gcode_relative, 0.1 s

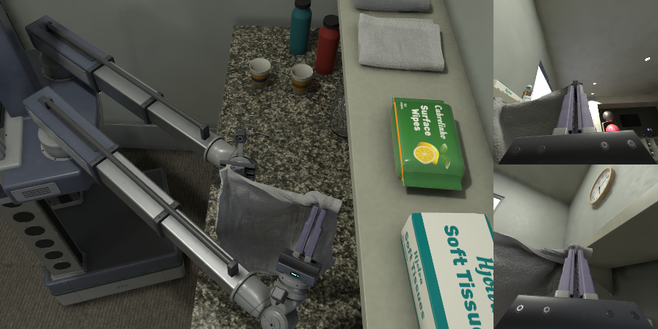R 602 -747 403, 45 52 72, 75 -66 0, 4. L 455 -621 419, -26 -56 79, -91 42 0, 4. Camera 364 -1160 1174, 14 58 -80, 97 -25 -1

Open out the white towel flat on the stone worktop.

T1 G91 G1 X0.0 Y0.0 Z0.0 A0.0 B0.0 C0.0 S4.7
